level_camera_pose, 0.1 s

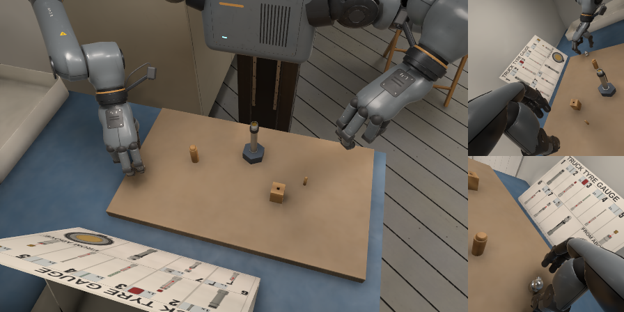R -244 648 467, 0 100 0, 16 0 -99, 51, tips 17 13 124, 27 80 125, 6 80 125, -13 40 67. L 213 490 402, -4 100 -2, 85 5 52, 44, tips 17 -16 124, 26 -77 125, 6 -77 125, -13 -40 67. Camera 726, -2 81 58, 100 3 0
R439662367500600500516500401051t500500500i500500500m500500500r500500500 L553623350496600498585505552044t500500500i500500500m500500500r500500500

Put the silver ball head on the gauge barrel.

R439665367500600500516500401042t500506500i500495500m500494500 L553623350496600498585505552045r500500499
